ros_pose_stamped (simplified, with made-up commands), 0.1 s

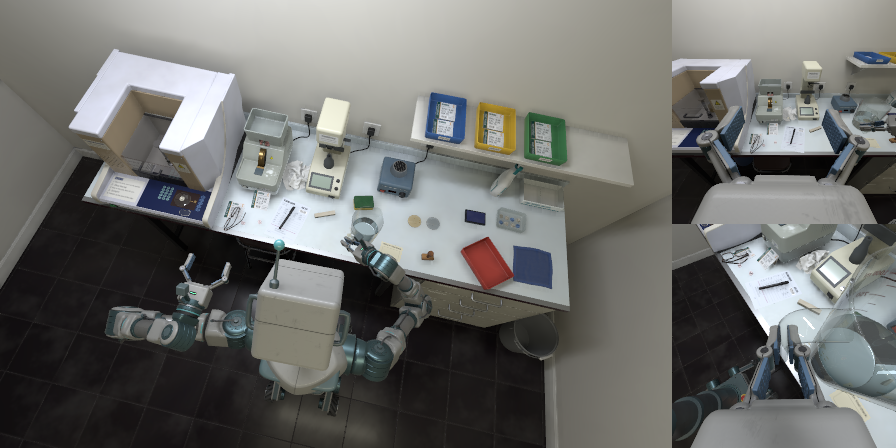R 429 -61 256, 47 68 -57, 84 -54 4, 8. L 187 312 535, 100 -2 -7, -3 -100 -3, 96. Base. Camera -35 -49 1496, 39 3 -92, 20 -98 5
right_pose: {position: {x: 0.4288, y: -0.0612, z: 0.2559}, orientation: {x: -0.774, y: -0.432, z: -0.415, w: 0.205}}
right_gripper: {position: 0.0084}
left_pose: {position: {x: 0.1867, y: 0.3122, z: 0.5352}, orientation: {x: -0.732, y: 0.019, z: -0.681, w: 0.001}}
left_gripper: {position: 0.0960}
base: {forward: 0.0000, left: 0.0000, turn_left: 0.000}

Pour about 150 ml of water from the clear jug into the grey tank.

right_pose: {position: {x: 0.4280, y: -0.0656, z: 0.2563}, orientation: {x: -0.771, y: -0.436, z: -0.419, w: 0.199}}
right_gripper: {position: 0.0000}
left_pose: {position: {x: 0.1861, y: 0.3072, z: 0.5365}, orientation: {x: -0.732, y: 0.019, z: -0.681, w: 0.002}}
base: {forward: 0.0055, left: 0.0141, turn_left: 0.021}
